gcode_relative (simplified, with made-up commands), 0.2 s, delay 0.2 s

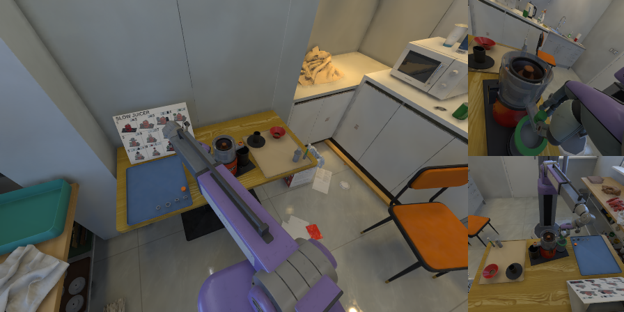R 686 54 926, 13 -13 -98, -61 -79 3, 17, tips 14 30 122, 24 63 123, 6 60 121, -8 29 64, -18 31 56. Base. Head -20 49. Camera 30 145 1672, 62 -23 -75, -35 -94 0

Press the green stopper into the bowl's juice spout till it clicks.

G91 G1 X0.0 Y0.0 Z0.0 A0.0 B0.0 C0.0 S34.0
M100 (thumb) 0.9 -1.3 0.0
M100 (index) -0.9 5.6 -0.8
M100 (middle) -0.2 3.5 1.0
M100 (ring) -0.9 1.0 5.2
M100 (little) -0.7 -0.1 8.3
